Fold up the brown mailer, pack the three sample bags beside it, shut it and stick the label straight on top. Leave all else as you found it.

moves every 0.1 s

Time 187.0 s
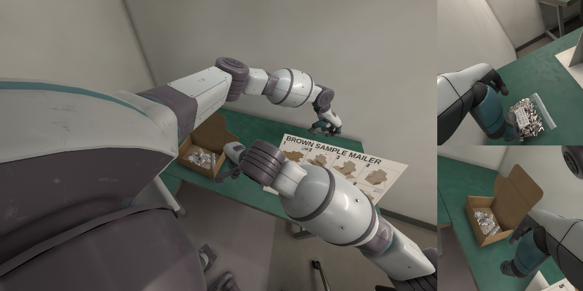C553 R513628319500600500475500597028t521524654i522591655m508555593e616605237 L641650384500600500401500514027t524475633i525409635m508446593e509565369

L500500500
hold
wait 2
L500523500
L499545499
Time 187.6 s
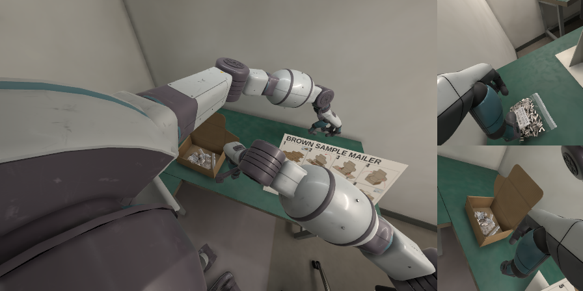C553 R513628319500600500475500597028t521524654i522591655m508555593e616605237 L641651384501600500401501514027t524475633i525409635m508446593e510567369

L498558498e510532485
L500551500e511527485
L501542500
L499537498
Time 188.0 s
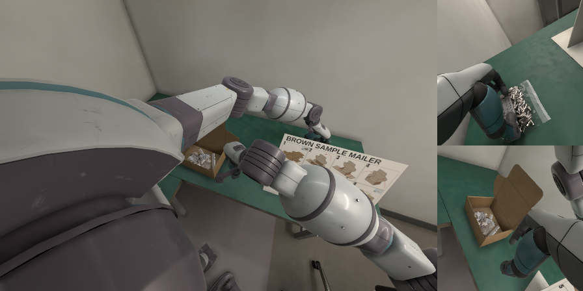C553 R513628319500600500475500597028t521524654i522591655m508555593e616605237 L641675384500600499401500514027t524475633i525409635m508446593e514580362

L499521500
L497518499i500502501
Li500503502
Lt501502502i500499502
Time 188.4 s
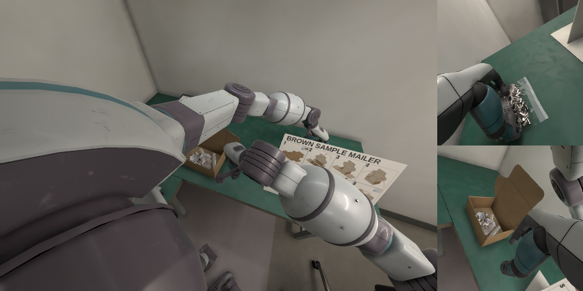C553 R513628319500600500475500597028t521524654i522591655m508555593e617605237 L642677385501600500401501513025t523474631i525410633m508446593e517582361

Lt502494501i501506500m500500498
Lt502485498i502513497m500501496
Lt502479496i503519494
Lt503480496m500500496
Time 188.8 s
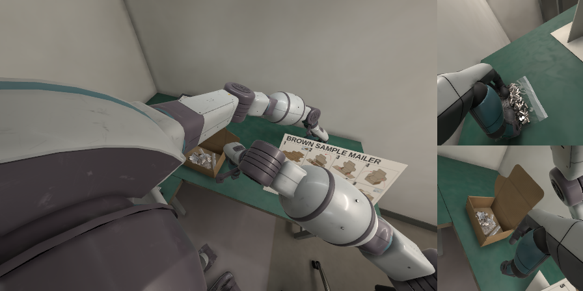C553 R513628319500600500475500597028t521524654i522591655m508555593e617605237 L641677385500600500401500513015t524468630i526419631m508447590e516582361

Lt502482496i502513497m501500496
Lt502484497i501511498m501500496
Lt502484497i502511498m500500496
Lt502484496i502513497m500500496
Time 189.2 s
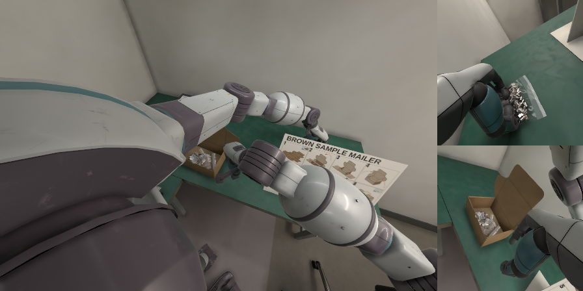C553 R513628319500600500475500597028t521524654i522591655m508555593e617605237 L641677385501600500401501513005t524461630i527424631m509447585e516582361

Lt502484495i502513496m500500496
Lt502484495i502514496m500500496
Lt502483494i502514495m500499497
hold
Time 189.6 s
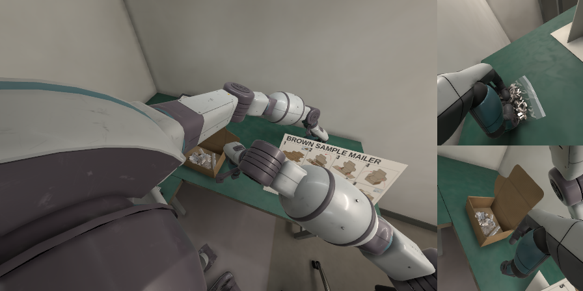C553 R513628319500600500475500597028t521524654i522591655m508555593e617605237 L641677385501600500401501513001t524458630i527427631m509446580e516582361

Lt503483494i503514495m500498499
Lt503483494
Lt503483494m500499499
Lt503482493i501514494
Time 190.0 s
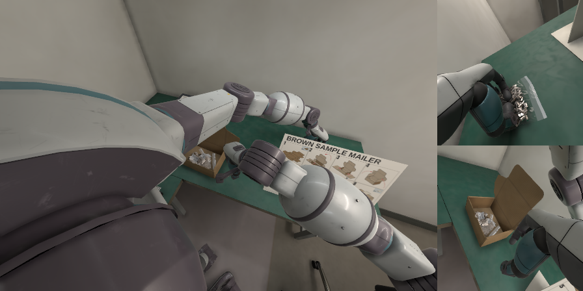C553 R513628319500600500475500597028t521524654i522591655m508555593e617605237 L642677385501600500401501513000t525452629i530430631m509444579e516582361

Li500514494
L497509498
L497502498
L498490499t501485494i499515493
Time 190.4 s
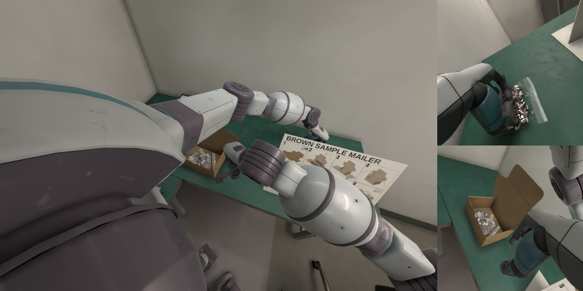C553 R513628319500600500475500597028t521524654i522591655m508555593e617605237 L641676385501600500401501513000t525452630i531429633m509444578e515581362

L499475499i500516492
L499461500t502483492i500518491e491472514
L500449500500500500500t504482490i502518489
L499448499t505481490i504519489
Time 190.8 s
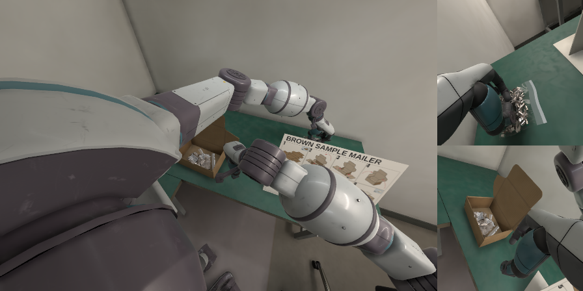C553 R513627319500600501475499597028t521524654i522591655m508555593e616605237 L641661384501600501401501513000t524452632i528430635m509444578e511571367

L499451498
L499453500t503480489e493473510
L500453500t503479488i504520488e494472509
L500462500e497479506
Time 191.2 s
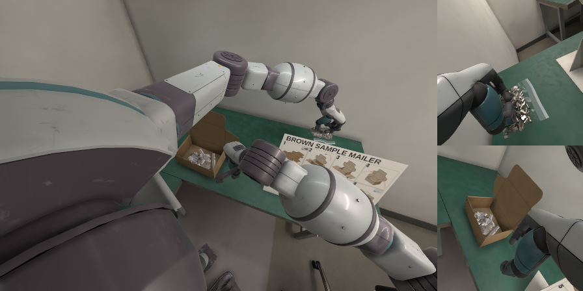C553 R513628319500600500475500597028t521524654i522591655m508555593e616605237 L641641384501600501401501513000t525452634i527430636m509444578e507560371

L499482499e499491502
L499496499t502479487i504521487
L500501500
hold
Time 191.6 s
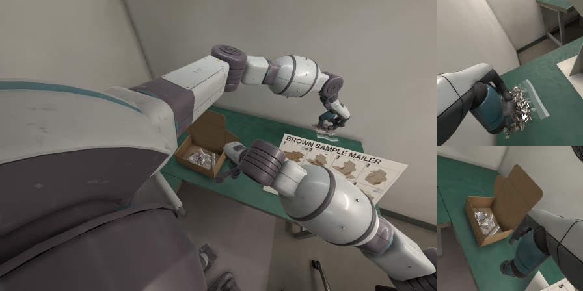C553 R513628319500600500475500597028t521524654i522591655m508555593e616605237 L641636384500600500401500513000t526452634i527430636m509444578e506557372

Lt502479487
L499500499
L498501498t502479487
hold
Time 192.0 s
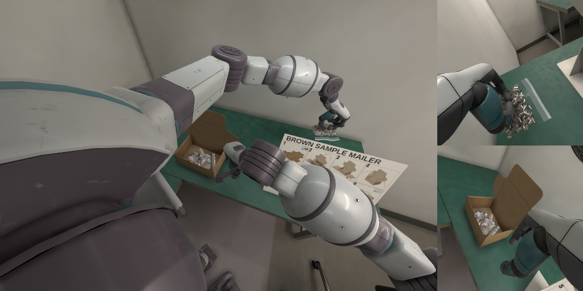C553 R513628319500600500475500597028t521524654i522591655m508555593e616605237 L641637384500600500401500514000t526451634i527431637m509444578e506558372

Li504522486
hold
Lt501479487
hold
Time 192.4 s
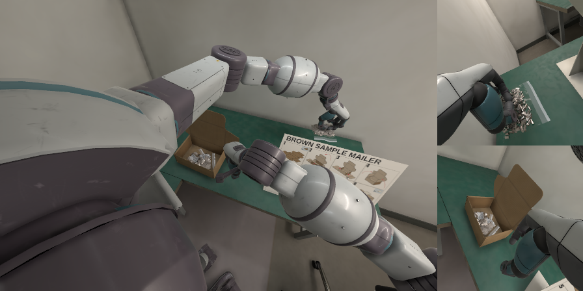C553 R513628319500600500475500597028t521524654i522591655m508555593e616605237 L640637384500600500401500513000t526451634i528431637m509444578e506558372

Li504521485
Lt502478486i504522485
hold
hold
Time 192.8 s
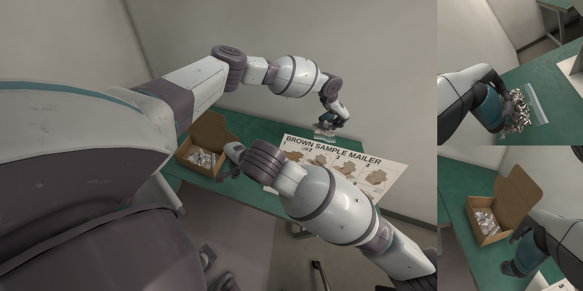C553 R513628319500600500475500597028t521524654i522591655m508555593e616605237 L640637384500600500401500514000t525450634i527432637m509444578e506558372

L493476500500499500500
L486454500500499499500e478474513
L483440501500498498500e473467514
L480444500499498498500e473471512
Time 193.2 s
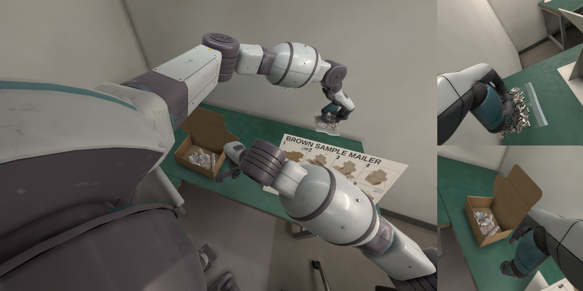C553 R513628319500600500475500597028t521524654i522591655m508555593e616605237 L636622384502600500401502512000t525450634i528433636m509444578e499549376

L478446500499498498500e471474511
L475447502t503478486e468474510
L468454502499499499500e463477510
L460461502e457481509
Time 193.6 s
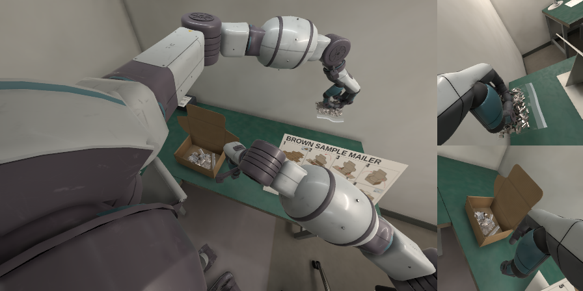C553 R513628319499600500475500597028t521524654i522591655m508555593e616605237 L625601384505600500401505510000t525449634i528433636m509444578e485538380

L452468502499499500500i504521486e451486508
L448473502e448489506
L445483503499499501500e446494504
L444487503i504521485e445496501
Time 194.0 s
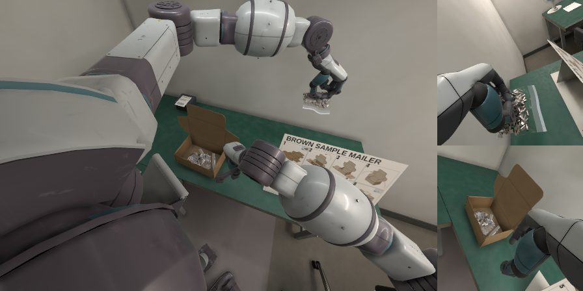C553 R513628319500600500475500597028t521524654i522591655m508555593e616605237 L605591384506600500400506508000t524449635i528434637m509444578e463534383

L444489503e444497499
L443489503e445498496
L443490503499500501500t504478485e446500494
L443488503e446500491
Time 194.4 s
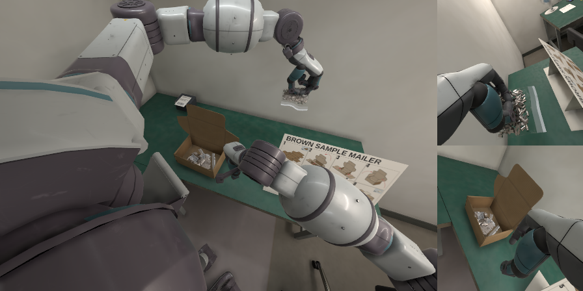C553 R513628319500600500475499597028t521524654i522591655m508555593e616605237 L581586385506600500400506508000t524449635i528434637m509444578e439533381

L443490502499499501500e446502488
L443489502e446502485
L444488503e448501483
L443491502
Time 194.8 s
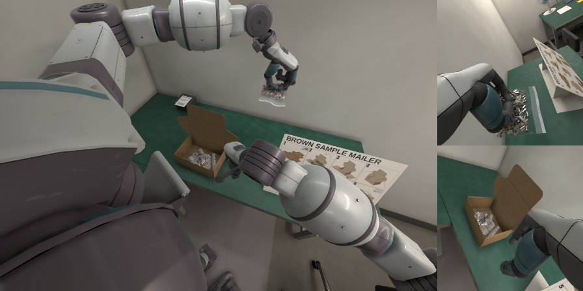C553 R513628319500600500475500597028t521524654i522591655m508555593e617605237 L557583386506600500400506507000t524449635i528434637m509444578e417534375

L444489502
L444488502
L443490499
L443492495
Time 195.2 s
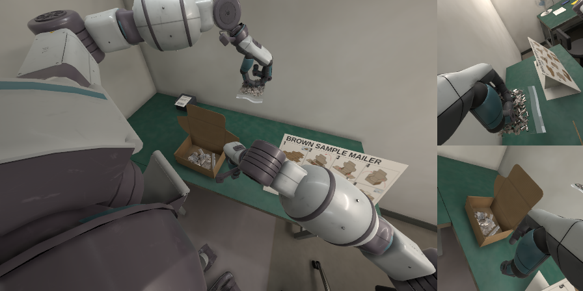C553 R513628318500600500475500597028t521524654i522591655m508555593e616605236 L534579386506600500400506507000t524450635i528434637m509444578e396537364

L443493491t504477484i504521485
L445493488t504476484
L446495484
L447496480499501501500e459512461
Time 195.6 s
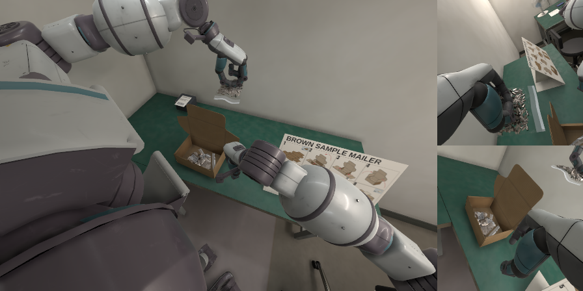C553 R513628319500600500475500597028t521524654i522591655m508555593e616605236 L510577381506600501400506506000t524449635i528435636m509444578e377540349

L448497476499502501500e460515458
L449498475499502501500e464514457
L449498474499502501500e464512453
L450499473499502501500e467513451
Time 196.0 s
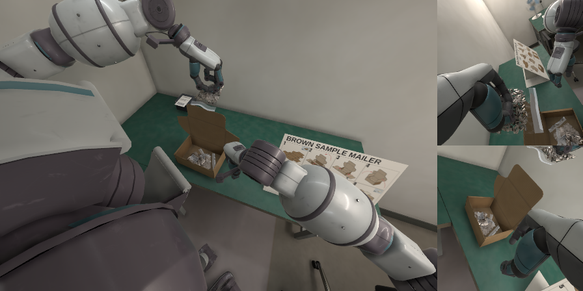C553 R513628319500600500475500597028t521524654i522591655m508555593e617605236 L489577370506600500401506509000t523449635i528434637m509444578e361546330

L450503473499502501500e471514449
L452508474499502501500e474514448
L461521478499502501500e479511453
L473536482499502502500e485506463
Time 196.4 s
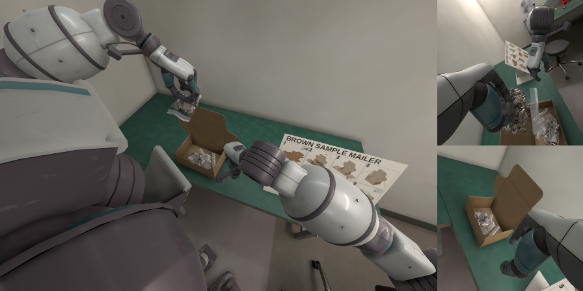C553 R513628319500600500475499597028t521524654i522591655m508555593e617605237 L470581360506600500401506511000t523449635i528434637m509444578e350552308

L489549490499501503500e493501481
L502552496500500503500i504522484e499499496
L509554500e502496506
L510553500500500502500e504494512
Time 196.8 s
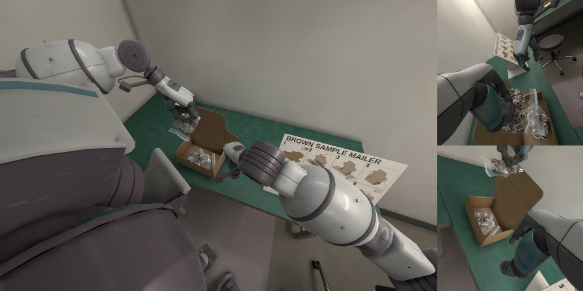C553 R513628318500600500475500597028t521524654i522591655m508555593e616605237 L468604357502600499401502512000t523449635i528434637m509444578e348551303

L510553499e505496514
L511553499501498500500e506498515
L515552500501496498500e507502516
L518546501501494496500
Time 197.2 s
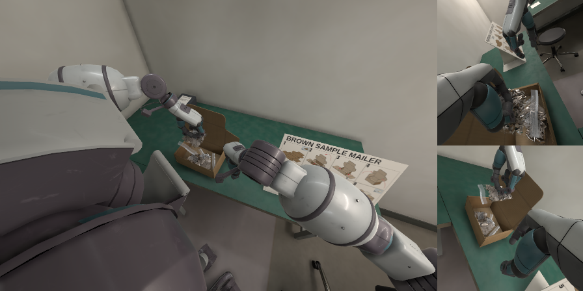C553 R513628319500600500475500597028t521524654i522591655m508555593e616605237 L473627357502600499400502509000t523449636i528434637m509444578e351550311

L513529501501496496500
hold
hold
Lt505476484
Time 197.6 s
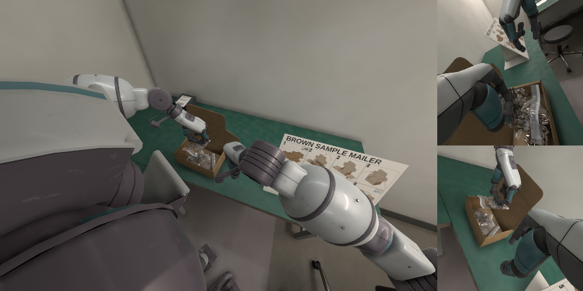C553 R513628318500600500475500597028t521524654i522591655m508555593e616605237 L477635357505600500400505506000t523449636i528434638m509444578e352550314

Li505522483
Lt505476483
hold
hold
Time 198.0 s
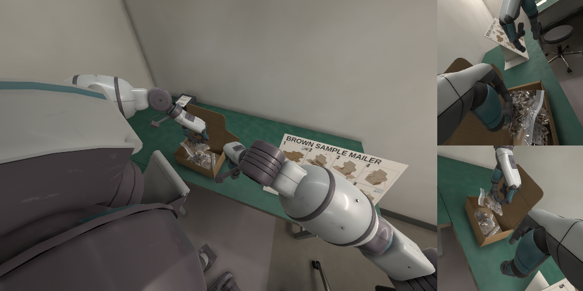C553 R513628318500600500475500597028t521524654i522591655m508555593e616605237 L477635357505600500400505506000t523449636i528436636m509444578e352550313

hold
hold
L500499500
hold
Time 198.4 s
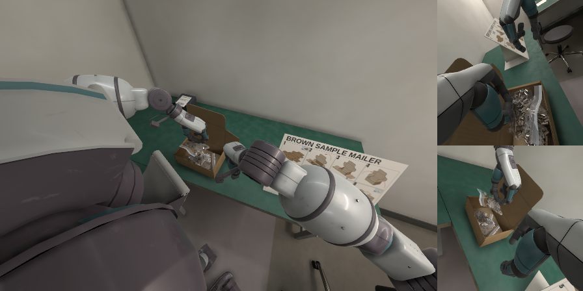C553 R513628318500600500475500597028t521524654i522591655m508555593e616605237 L477634357505600500400505506000t523449635i528436636m509444578e352550313

hold
hold
hold
hold
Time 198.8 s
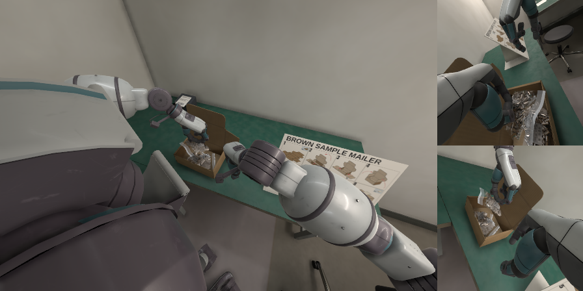C553 R513628318500600500475500597028t521524654i522591655m508555593e616605237 L477635357505600500400505506000t523449635i528436636m509444578e352550313

hold
hold
hold
hold
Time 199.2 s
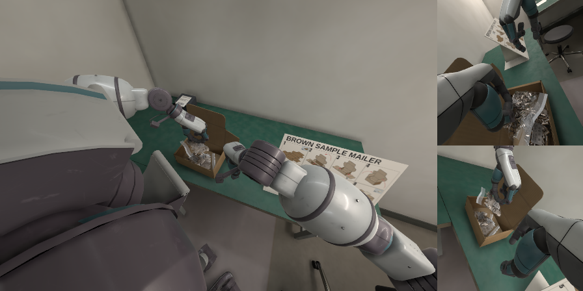C553 R513628318500600500475500597028t521524654i522591655m508555593e616605237 L477635357505600500400505506000t523449635i528436636m509444578e352550313

hold
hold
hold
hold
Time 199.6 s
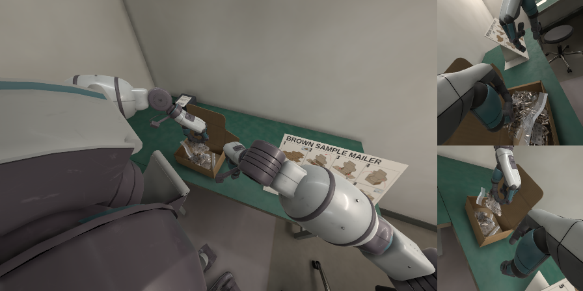C553 R513628318500600500475500597028t521524654i522591655m508555593e616605237 L477635357505600500400505506000t523449636i528436636m509444578e352550313

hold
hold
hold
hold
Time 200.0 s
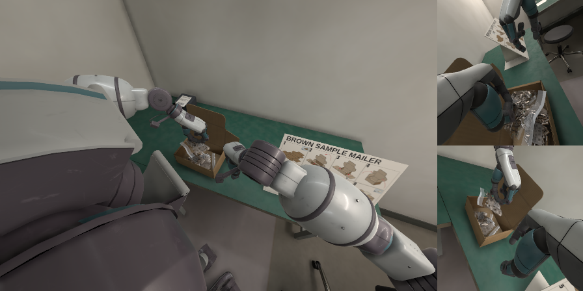C553 R513628318500600500475500597028t521524654i522591655m508555593e616605237 L477635357505600500400505506000t523449636i528436636m509444578e352550313

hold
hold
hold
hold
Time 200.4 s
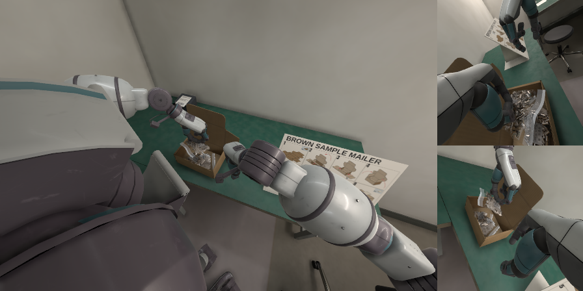C553 R513628318500600500475500597028t521524654i522591655m508555593e616605237 L477635357505600500400505506000t523449636i528436636m509444578e352550313

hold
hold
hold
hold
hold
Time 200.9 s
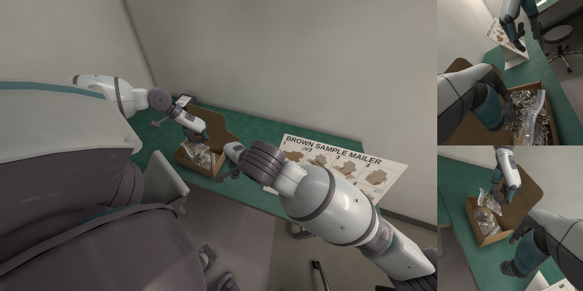C553 R513628318500600500475500597028t521524654i522591655m508555593e616605237 L477635357505600500400505506000t523449636i528436636m509444578e352550313

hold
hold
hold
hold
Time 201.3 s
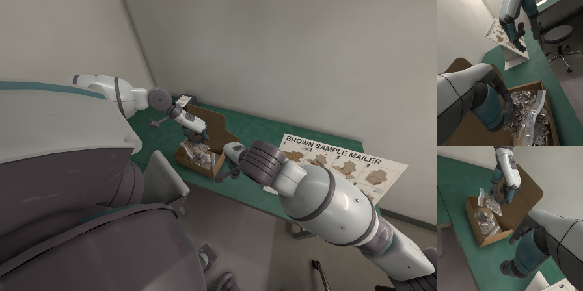C553 R513628318500600500475500597028t521524654i522591655m508555593e616605237 L477635357505600500400505506000t523449636i528436636m509444578e352550313

L502504503500494500500
L504511507500489500500
L505515508500487500500e502500505
L505516508500487499500e503501505
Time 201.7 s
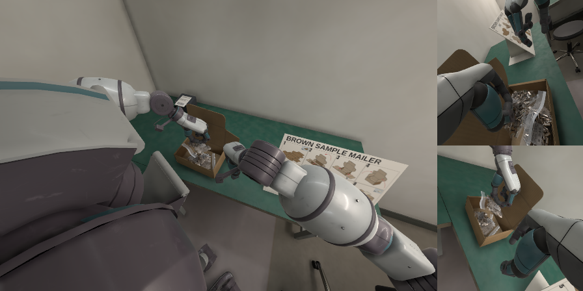C553 R513628319500600500475500597028t521524654i522591655m508555593e616605237 L478639360505600500400505493000t523449636i528436636m509444578e353550315

L504522506501490499500e505497510
L501531504501494500500e510488520
L501534502501497500500e516482529
L500536500e519482532
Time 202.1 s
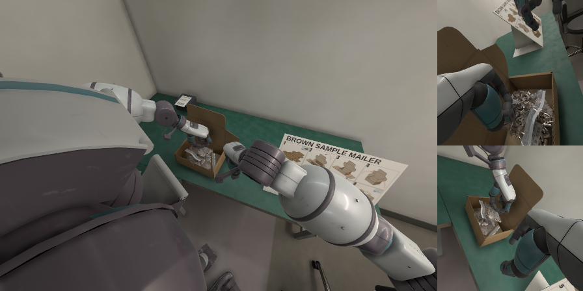C553 R513628318500600500475500597028t521524654i522591655m508555593e616605237 L479651362506600501402506483000t523449636i528436636m509444578e357546324

L500532500e518486529
L499528499t505477485i505520485e516494523
L499515499t504487490i503510491m500501503e510498513
L500504499t502507498i499489499m500500507
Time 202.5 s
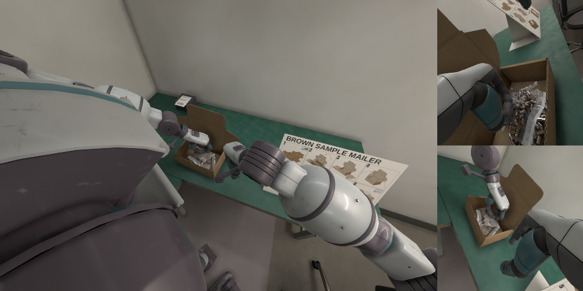C553 R513628318500600500475500597028t521524654i522591655m508555593e616605236 L479663361506600501402506483000t523449635i528435636m509445579e363542334

L500499500t500523498i497476500m500501512
Lt500527500i497476500
Lt501526499i498481500m500500507
Lt502518498m500500504
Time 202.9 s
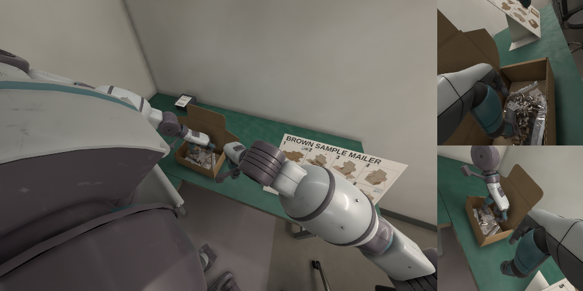C553 R513628319500600500475500597028t521524654i522591655m508555593e616605237 L479663362506600501402506483025t523474634i525411635m509446591e363542334

Li500497500
Lt500498500
Lt500493500
hold
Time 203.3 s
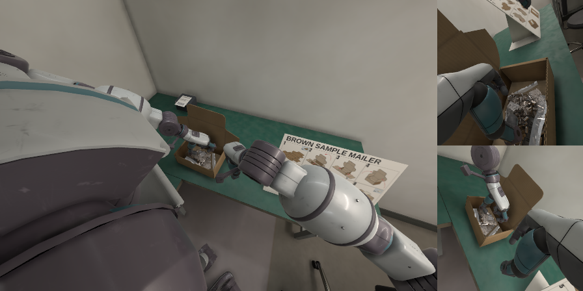C553 R513628319500600500475500597028t521524654i522591655m508555593e616605237 L479663362506600501402506483031t524479633i525408635m509446593e363542334

Lt500497500
hold
hold
hold
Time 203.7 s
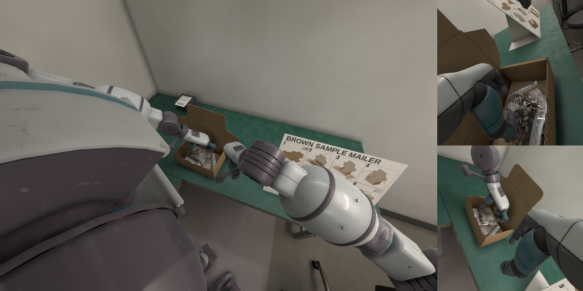C553 R513628319500600500475500597028t521524654i522591655m508555593e616605237 L479663362506600501402506483028t524476633i525408635m509446593e363542334

hold
hold
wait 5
L500499500t499502503i499498503
L500498500i499497503
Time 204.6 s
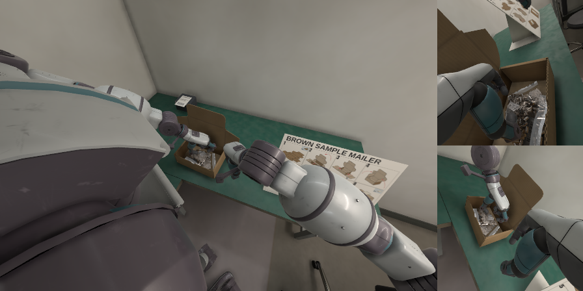C553 R513628319500600500475500597028t521524654i522591655m508555593e616605237 L479663362506600501402506483030t524477635i524407637m509446593e363542334

L500497500i499498502
L500496500t498504506i499496506
L500495500t499501502i499499502
L500494500t499504507i499496507
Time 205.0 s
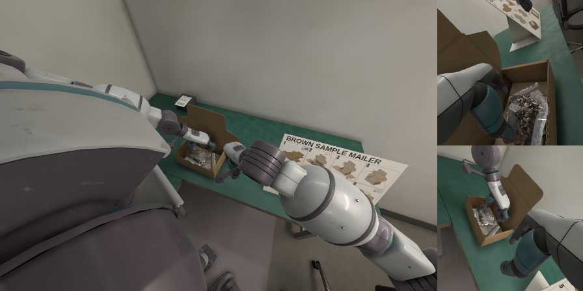C553 R513628319500600500475500597028t521524654i522591655m508555593e616605237 L479661362506600501402506483034t522480639i523404641m509446593e363542333

L500494500t499501502i500500501
L500493500t498504507i499496506
L500492500t499504506i499497505
L500494500
